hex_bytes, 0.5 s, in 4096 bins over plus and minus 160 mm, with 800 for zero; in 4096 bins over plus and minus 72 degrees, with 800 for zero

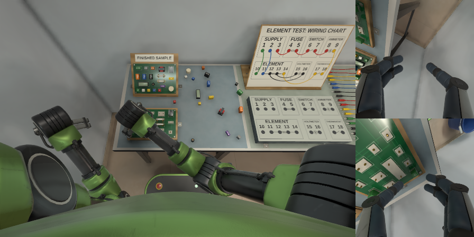R -211 716 281, -37 92 -11, -38 -26 -89, 44, tips 0 -32 145, 12 31 146, -12 27 146. L -418 651 261, 3 91 42, -93 18 -33, 48, tips 0 33 145, 12 -32 147, -12 -32 147. Base. Head 0 65. Camera 741, 0 91 42, 100 0 0

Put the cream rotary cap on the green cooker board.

98031342C84B8957EE9F780080080080080080080080C8008008008008008008009F1800800800800800800800800800800800800800800
